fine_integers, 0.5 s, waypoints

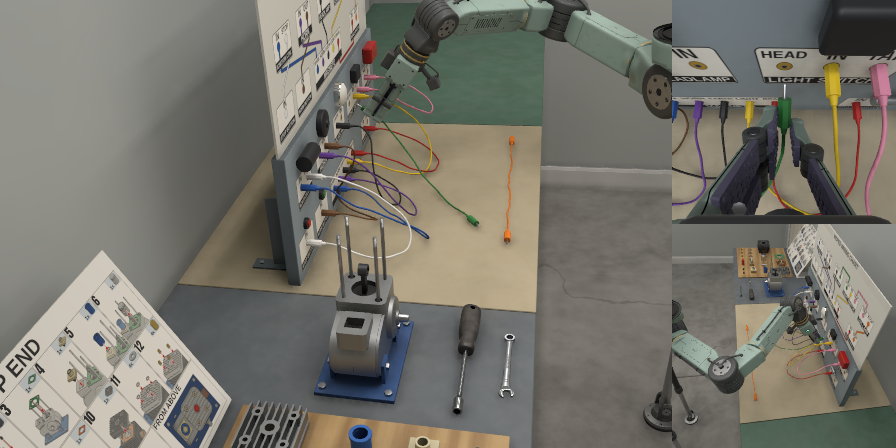R 839 -32 156, 56 -1 -83, -1 -100 1, 11. Base. Camera 513 1501 812, 24 -82 -52, -97 -23 -8
83918,-3200,15586,29979,-56,9153,1125,0,0,0

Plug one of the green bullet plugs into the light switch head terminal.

85983,-3119,15662,30023,-85,9239,0,-4,-1,0
